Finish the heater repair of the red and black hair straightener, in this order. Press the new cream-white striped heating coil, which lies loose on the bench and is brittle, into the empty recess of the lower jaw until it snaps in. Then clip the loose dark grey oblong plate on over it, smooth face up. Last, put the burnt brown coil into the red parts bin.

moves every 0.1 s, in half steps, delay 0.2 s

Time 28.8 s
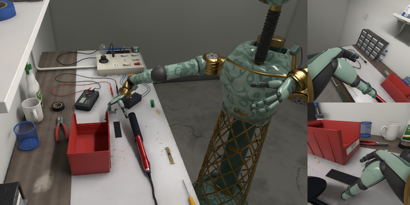C535 R468697499514571431402500480060t513489603i513589604m505536562e516639504 L580604414415543530526484595081t513510603i518411604m503411605e677599420

Rt500513490i500487487
Rt500512487i500492491
Rt500511490i500497497
Rt500504495i501498500
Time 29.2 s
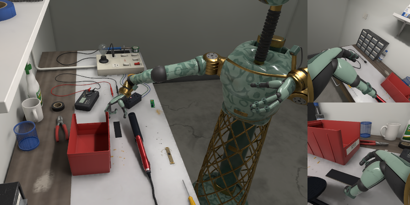C535 R468697499514571431402500480036t513504598i513569593m505536562e516639504 L580604414415543530526484595081t513510603i518411604m503411605e677599420

Rt500503498i500499500
R504502498
R507522487
R508542477
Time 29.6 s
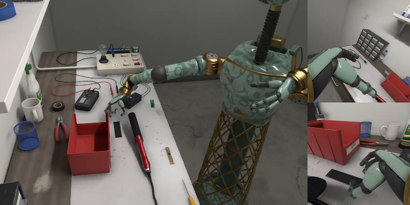C535 R468697499514571431402500480027t513511591i513567592m505536562e517639504 L580604414415543530526484595081t513510603i518411604m503411605e677599420

R506542484
R504532496
R503522500
R503516503
